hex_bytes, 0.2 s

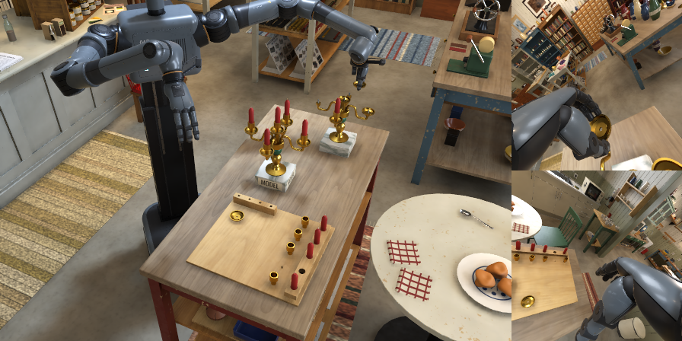R -207 781 1171, 0 100 0, 34 0 -94, 96, tips 17 -13 122, 29 106 123, 6 107 125, -18 107 121. L 433 922 1708, 1 100 2, -25 3 -97, 45, tips 16 -13 123, 26 -75 125, 6 -75 124, -14 -43 56. Base. Camera 1205, 0 63 78, 100 0 0

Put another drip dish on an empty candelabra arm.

800800800800800800000800800800800800800800800800800800800800800800800800800AE3800800800800800800800800800800800800800800800
